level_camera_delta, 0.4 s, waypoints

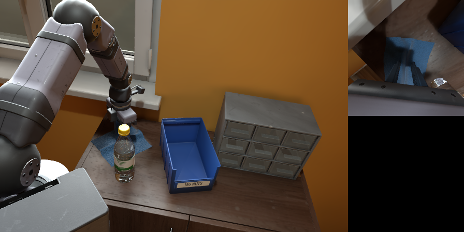R -120 725 734, 0 100 0, 61 0 -79, 36. Camera 738, 6 62 78, 99 -10 0

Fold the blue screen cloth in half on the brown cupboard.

R500499500500500500480
